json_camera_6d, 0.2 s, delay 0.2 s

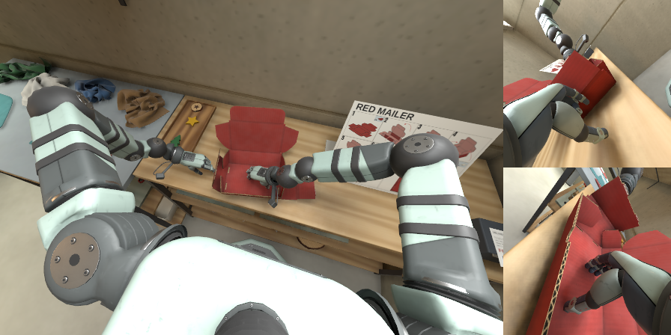R 27 58 727, 4 38 92, -85 -47 23, 68, tips 12 -2 105, 17 79 106, 3 78 105, -10 81 102. L -174 19 724, 37 48 80, -92 9 37, 36, tips 13 -5 104, 13 -72 105, 5 -37 62, -8 -34 55. Base. Head 18 62. Camera 1463, 0 -47 -88
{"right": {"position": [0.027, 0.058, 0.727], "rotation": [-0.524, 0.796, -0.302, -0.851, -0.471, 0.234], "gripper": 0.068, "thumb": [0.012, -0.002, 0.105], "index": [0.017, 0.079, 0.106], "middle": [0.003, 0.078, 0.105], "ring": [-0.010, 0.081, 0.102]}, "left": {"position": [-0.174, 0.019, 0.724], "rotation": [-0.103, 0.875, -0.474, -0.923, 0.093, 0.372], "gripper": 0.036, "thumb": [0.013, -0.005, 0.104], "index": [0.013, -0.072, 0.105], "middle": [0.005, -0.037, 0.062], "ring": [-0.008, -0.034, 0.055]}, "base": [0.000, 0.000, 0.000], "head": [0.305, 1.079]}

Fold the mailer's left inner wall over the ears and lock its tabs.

{"right": {"position": [0.030, 0.064, 0.736], "rotation": [-0.522, 0.797, -0.302, -0.851, -0.462, 0.251], "gripper": 0.065, "thumb": [0.013, 0.001, 0.105], "index": [0.018, 0.078, 0.106], "middle": [0.003, 0.079, 0.105], "ring": [-0.010, 0.081, 0.102]}, "left": {"position": [-0.149, 0.012, 0.708], "rotation": [-0.105, 0.874, -0.474, -0.887, 0.133, 0.442], "gripper": 0.038, "thumb": [0.013, -0.005, 0.104], "index": [0.013, -0.076, 0.105], "middle": [0.005, -0.037, 0.063], "ring": [-0.008, -0.033, 0.055]}, "base": [0.000, 0.000, 0.000], "head": [0.306, 1.079]}
